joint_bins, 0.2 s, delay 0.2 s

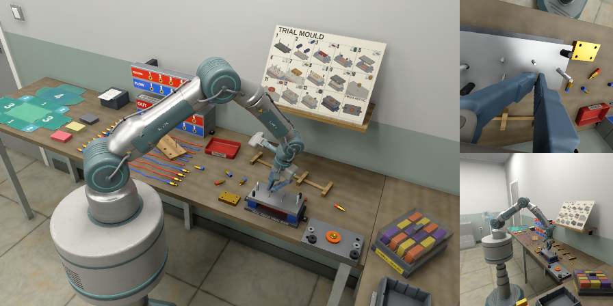R joints 30 51 90 15 47 -46, 556 -253 94, -1 23 -97, -7 97 23, 4. Torso joints 307. Camera -377 -811 1059, 62 51 -60, 65 -76 2

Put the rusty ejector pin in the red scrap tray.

128 124 129 127 131 129 0 128
